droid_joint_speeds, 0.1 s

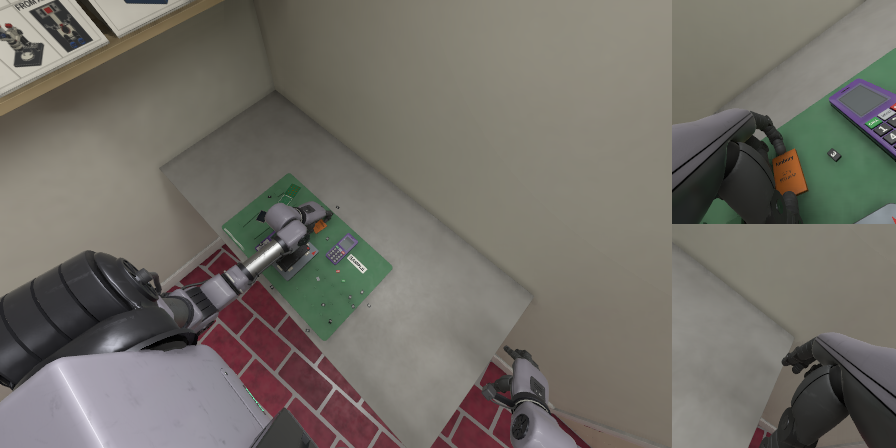R joints -9 36 105 -151 56 -170, 428 -319 131, 0 0 -100, 100 0 0, 96, tips 15 -12 123, 26 105 124, 5 106 125, -16 106 122, -40 102 103. L joints -11 12 92 15 -44 0, 408 334 10, 0 -5 -100, -100 0 0, 27, tips 15 -17 108, 23 -75 110, 5 -44 72, -11 -40 64, -27 -38 57. Torso joints 621. Base. Head 45 68. Camera 201 40 889, 27 27 -92, 70 -71 0

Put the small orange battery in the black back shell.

[-0.01, 0.00, 0.00, 0.00, 0.00, 0.00, 0.00, 0.000, 0.000, 0.000, 0.000, 0.000, 0.000, 0.000, 0.000, 0.000, 0.000, 0.000, 0.000, 0.000, 0.000, 0.000, -0.17, 0.08, 0.41, -0.03, -0.23, 0.14, 0.87, 0.000, 0.000, 0.000, 0.000, 0.000, 0.000, 0.000, 0.000, -0.013, 0.000, -0.001, -0.022, -0.001, 0.000, -0.014, 0.000, 0.000, 0.000, 0.00, 0.00, 0.00]
